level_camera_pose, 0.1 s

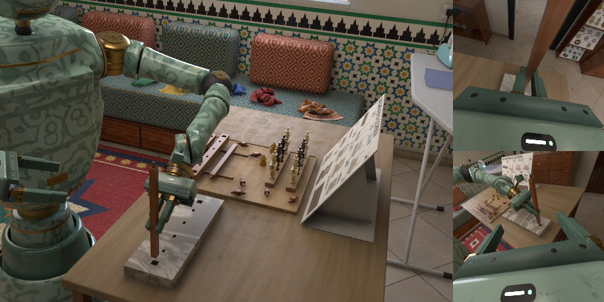R -304 488 777, 86 33 38, 40 0 -91, 110. L -123 624 830, -29 50 -82, -94 0 33, 13. Base. Camera 752, 3 46 89, 100 -6 0
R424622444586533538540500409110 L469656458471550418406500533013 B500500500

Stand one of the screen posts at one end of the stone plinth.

R424622444586533538540500408110 L470656457471550418406500533000
